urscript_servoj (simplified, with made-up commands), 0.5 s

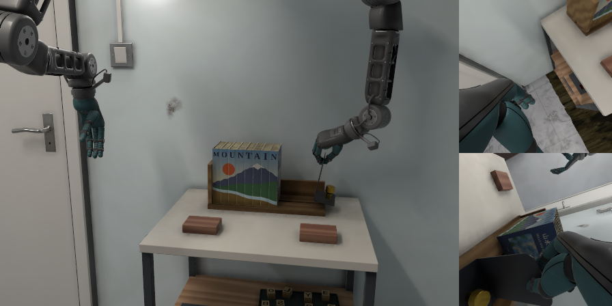R joints 25 74 -116 79 -122 -53 130, 199 -461 167, 58 -4 -81, 23 97 11, 0, tips 15 41 124, 20 54 125, 7 51 126, -10 43 55. L joints -40 18 -6 127 12 -81 1, 171 242 246, -55 11 -83, -80 23 56, 96, tips 15 12 123, 21 -106 124, 4 -106 125, -13 -107 122. Torso joints 716. Base. Camera -1084 67 507, 96 -17 -23, -17 -99 0
right: servoj([0.4287, 1.2876, -2.0267, 1.3874, -2.1346, -0.9193, 2.2741])
right: rq_move(255)
right: set_thumb([0.015, 0.041, 0.124])
right: set_index([0.020, 0.054, 0.125])
right: set_middle([0.007, 0.051, 0.126])
right: set_ring([-0.010, 0.043, 0.055])
left: servoj([-0.7060, 0.3156, -0.1046, 2.2121, 0.2060, -1.4100, 0.0111])
left: rq_move(0)
left: set_thumb([0.015, 0.012, 0.123])
left: set_index([0.021, -0.106, 0.124])
left: set_middle([0.004, -0.106, 0.125])
left: set_ring([-0.013, -0.107, 0.122])
set_torso([0.716])
set_base([0.000, 0.000, 0.0000])

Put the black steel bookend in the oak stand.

right: servoj([0.3966, 1.3084, -1.9518, 1.5404, -1.8467, -0.8068, 2.1450])
right: set_thumb([0.016, 0.075, 0.107])
right: set_index([0.019, 0.035, 0.116])
right: set_middle([0.004, 0.035, 0.115])
set_base([0.000, 0.000, -0.0001])
